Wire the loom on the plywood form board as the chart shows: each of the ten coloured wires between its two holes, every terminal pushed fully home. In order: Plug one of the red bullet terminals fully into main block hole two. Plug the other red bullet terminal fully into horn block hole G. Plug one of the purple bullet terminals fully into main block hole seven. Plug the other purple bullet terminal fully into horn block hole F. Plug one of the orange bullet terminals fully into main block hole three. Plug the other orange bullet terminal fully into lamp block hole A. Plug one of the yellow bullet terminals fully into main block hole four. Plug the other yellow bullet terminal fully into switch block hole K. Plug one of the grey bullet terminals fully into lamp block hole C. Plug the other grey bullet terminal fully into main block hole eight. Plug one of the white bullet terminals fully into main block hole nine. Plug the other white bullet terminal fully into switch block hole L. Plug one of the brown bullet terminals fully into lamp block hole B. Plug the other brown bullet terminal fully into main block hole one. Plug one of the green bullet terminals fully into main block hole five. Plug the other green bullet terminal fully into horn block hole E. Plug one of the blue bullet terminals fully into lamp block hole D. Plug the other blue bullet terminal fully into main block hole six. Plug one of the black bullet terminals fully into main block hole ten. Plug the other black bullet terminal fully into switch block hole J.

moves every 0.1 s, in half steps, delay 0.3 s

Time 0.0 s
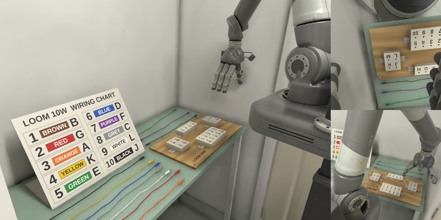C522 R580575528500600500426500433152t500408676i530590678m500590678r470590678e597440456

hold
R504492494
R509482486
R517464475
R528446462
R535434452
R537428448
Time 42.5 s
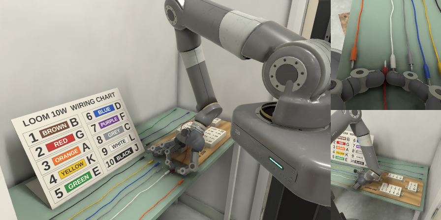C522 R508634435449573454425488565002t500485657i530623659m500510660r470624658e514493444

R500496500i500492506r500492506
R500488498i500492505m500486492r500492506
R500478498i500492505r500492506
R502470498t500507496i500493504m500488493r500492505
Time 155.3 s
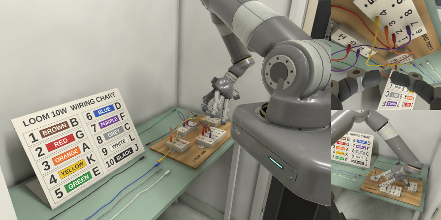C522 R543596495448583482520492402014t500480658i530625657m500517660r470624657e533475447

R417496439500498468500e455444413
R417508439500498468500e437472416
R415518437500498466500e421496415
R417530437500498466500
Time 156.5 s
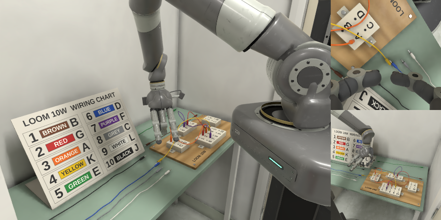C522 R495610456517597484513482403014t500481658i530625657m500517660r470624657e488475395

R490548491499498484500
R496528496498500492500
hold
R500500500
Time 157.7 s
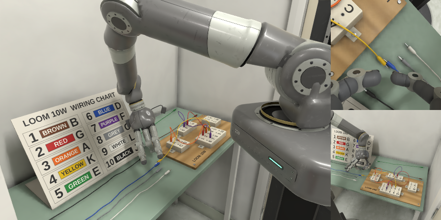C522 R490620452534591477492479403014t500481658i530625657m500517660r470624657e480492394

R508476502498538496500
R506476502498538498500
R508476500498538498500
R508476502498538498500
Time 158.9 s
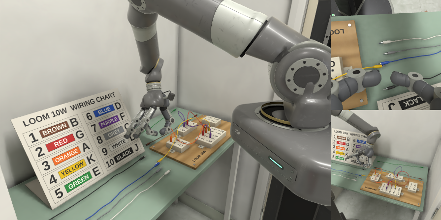C522 R494604453508589455419480445014t500481658i530625657m500517660r470624657e491480408

R514478503498538498500
R514480503496536498500
R516488505496536500500
R520496505496538500500
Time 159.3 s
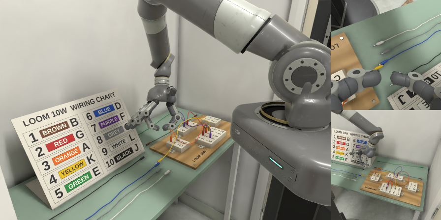C522 R497599453496588453406480471014t500481658i530625657m500517660r470624657e495474411

R518508503498538500500
R514518503498538500500
R508522502496538500500
R506524502496538500500
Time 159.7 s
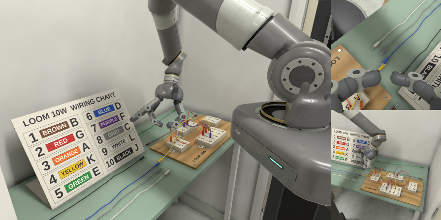C522 R500598454482587454402480499014t500481658i530625657m500517660r470624657e499471414

R506524500498538502500
R506524500498538502500
R504524500498536502500
R504526502498538500500
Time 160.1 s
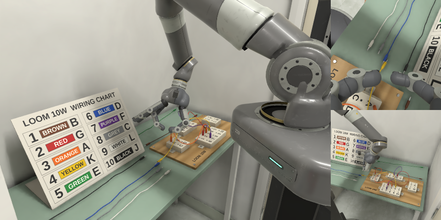C522 R501604455469586459406480528014t500481658i530625657m500517660r470624657e502472419

R502526500498538500500
R502524500498538502500
R502524500498538502500
R502524500500538502500
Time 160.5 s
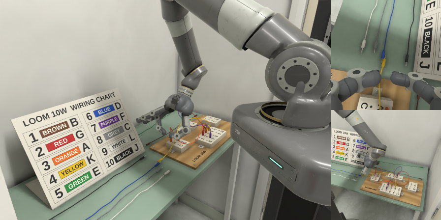C522 R502609455458585468418481554014t500481658i530625657m500517660r470624657e504473423

R502524500500538502500
R502524498498536502500
R502524500498536502500
R502526500500536502500
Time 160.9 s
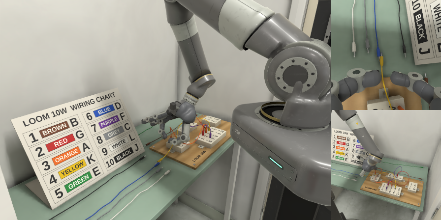C522 R502615456449584480438480576014t500481658i530625657m500517660r470624657e506474426

R502524500500526502500e497516510
R502524500
R498516498500502500500
hold
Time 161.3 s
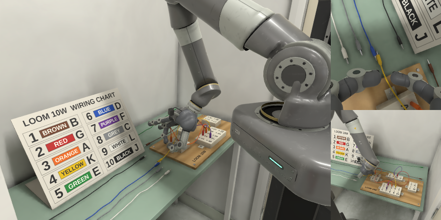C522 R502620456445583492459481589014t500481658i530625657m500517660r470624657e507476429

hold
hold
R500490502
R500480500
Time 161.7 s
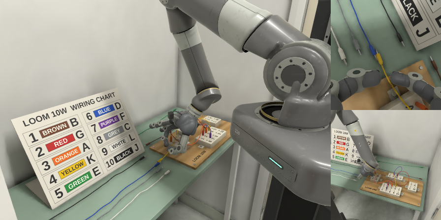C522 R502622456445583493460481589014t500481658i530625657m500517660r470625657e506478429

R498466498500500502500
R492460496498498504500
R482468493491492510500
R475482491487486515500
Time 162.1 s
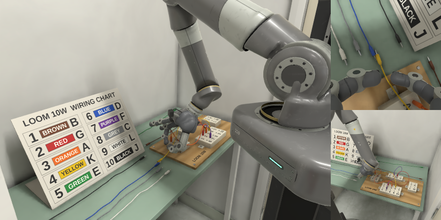C522 R502618456444583493460480589014t500481658i530625657m500517660r470625657e508474427

R471502488487486517500
R475520489487488515500
R482538493491492512500
R492554498
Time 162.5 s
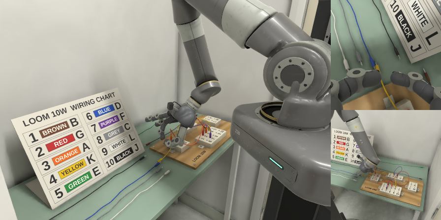C522 R497614454438576482454483587014t500481658i530625657m500517660r470625657e511473431

R498562498e490560527
R500560498e491558524
R500552500e495550520
R502540500e495538514
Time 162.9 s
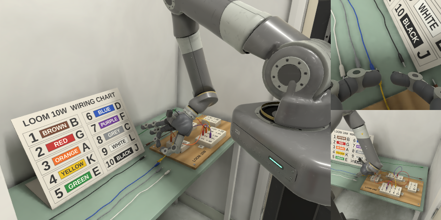C522 R494625452435572477452484586014t500481658i530625657m500517660r470625657e511485438

R502526500500500500500e496526508
R502518500r500499501
R502510504
R502510504
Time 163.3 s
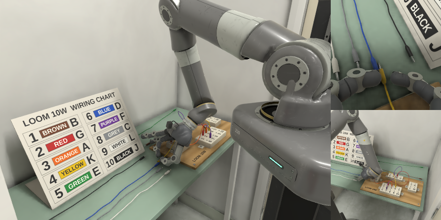C522 R494634452435572477452484586014t500481658i530625657m500517660r470624657e509493441

Rr500499501
Rt500499502
hold
Rt500499503r500498502
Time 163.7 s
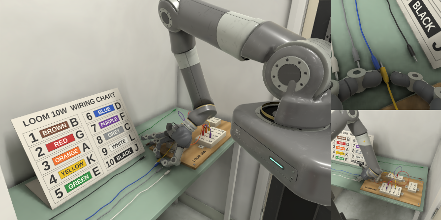C522 R494634452435572477451484586013t500481656i530625657m500517660r470625656e509494441

Rt500502502m500496500
Rt500503502m500495500r500499501
Rt500503501m500495500
Rt500503501m500495500
Rt500503501m500495500
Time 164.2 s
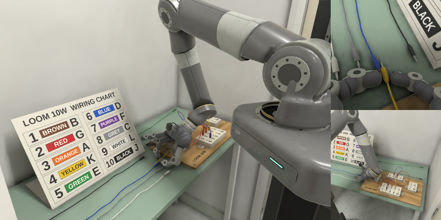C522 R494634452435572476451484586010t500482657i530625657m500516660r470626656e509494441

Rt500498501m500499500
Rt500501500i500499501m500495497r500496504
Rt500504498i500495504m500491494r500493506
Rt500507497i500491508m500487492
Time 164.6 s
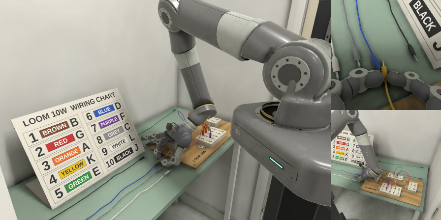C522 R494634452435573476451484586004t500485657i530625657m500511661r470626655e509494441

R502504502m500489493r500493506
R502500502t500508497i500492506m500488493r500493506
R502490502i500492506r500493506
R502480500t500508496i500492506m500487493r500492506
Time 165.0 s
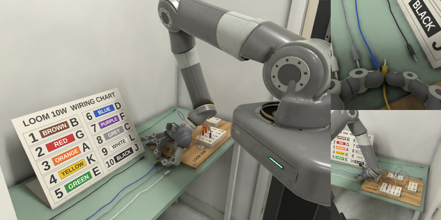C522 R494634452435573477451484586002t500484656i530619662m500510659r470624657e509494441

R502470498t500509496i500492505r500492506
R498464498t500507497i500496503m500488494r500492506
R498468498t500505498m500492496r500492505
R498478498t500504498i500498501m500494497r500492505
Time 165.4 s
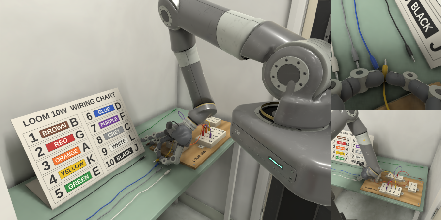C522 R494632452435573477452484586002t500485657i530610669m500510660r470617663e510490440

Ri500500499r500492505
R500496500r500492505
Rr500492505
R500500500r500491504
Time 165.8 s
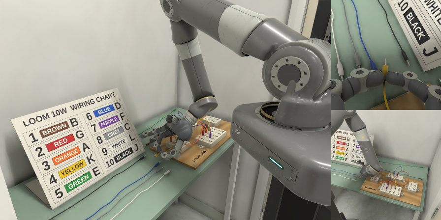C522 R494626452435572477452484586002t500485658i530605672m500510660r470608669e511486439

hold
hold
R500504500r500498501
R500510500
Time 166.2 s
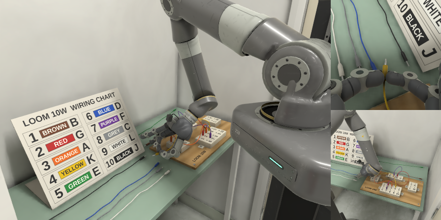C522 R494625452435572477452484586002t500485658i530602674m500510660r470598675e511486439

R500518500
R500524500
R500526500
R502528498t500505497m500492496
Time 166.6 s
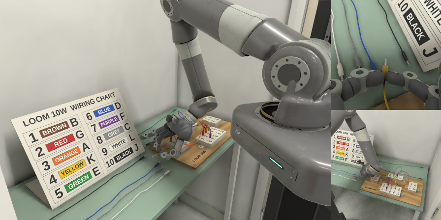C522 R494627452435572477452484586002t500485658i530602674m500510660r470595676e510488439

R500528500t500506496m500491495
R500526504m500489493
Rt500507496m500488493r500493504
Rt500508495m500486491r500493504
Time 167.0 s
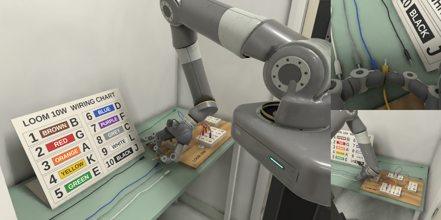C522 R494631451434572479451480585002t500485658i530602674m500510660r470601673e510491441

R500516502
Rt500509495m500485491
Rt500507496i500505497m500488493r500494503
Rt500502499i500502499m500496498r500498501
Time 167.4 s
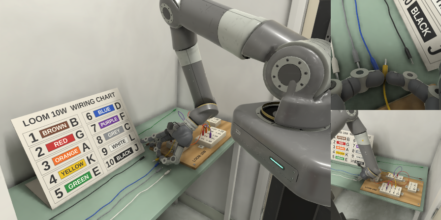C522 R494632452433572481451477584001t500485658i530602674m500510660r470605671e510491441

Rt500499500i500501500m500501500r500499500
R500512500t500498500i500499500m500502500
Rt500496500m500504500r500496503
Rt500495500i500498501m500505500r500492505
Rt500494500i500510494m500507500r500499502
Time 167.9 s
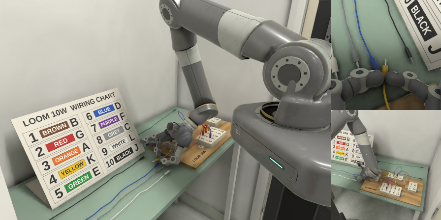C522 R494633452434572480452479585002t500485658i530602674m500510660r470611667e510492441

Ri500516489r500502499
Rt500498500i500517488r500505497
Ri500513490r500507495
Rt500501500i500510492r500507494
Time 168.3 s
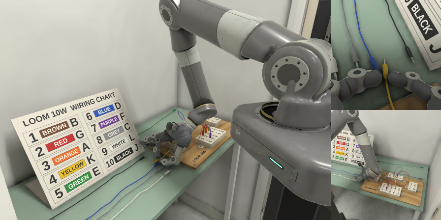C522 R494633452434572478451481585013t500480658i530606672m500516660r470616664e510493441

R502496500
R502488500r500505495e496492494
R506478502i500502498r500501499
R512470507r500499500
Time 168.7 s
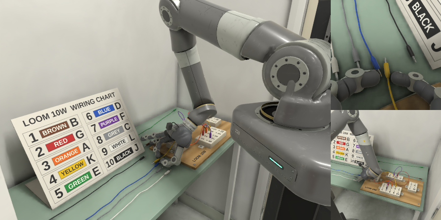C522 R494634452435572477452484586016t500479658i530622659m500518660r470624657e510493442

R523466513
R531466518i500502498r500501499
R527474516r500505495
R519482511i500503497r500506494
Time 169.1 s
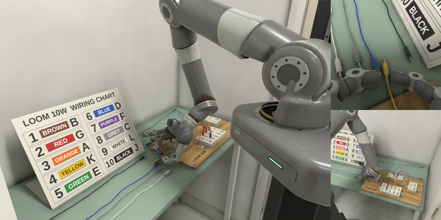C522 R496628453435572477452484586016t500479658i530623659m500518660r470623658e512488440

R510492505r500506494
hold
Rr500506494
Rr500506493
